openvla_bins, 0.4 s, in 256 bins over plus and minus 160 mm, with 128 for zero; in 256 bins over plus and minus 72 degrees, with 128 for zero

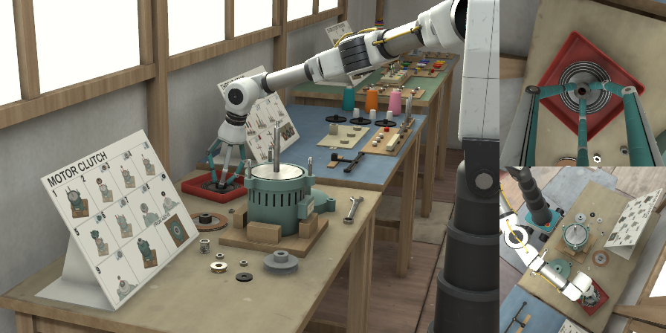R -85 49 2113, -21 87 44, 83 40 -39, 28, tips 0 -22 199, 18 9 199, -16 9 198. Base. Camera 696, 1 -96 -29

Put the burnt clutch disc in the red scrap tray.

128 128 128 128 128 128 45 128 113 132 147 136 134 111 136 133 128 128 128
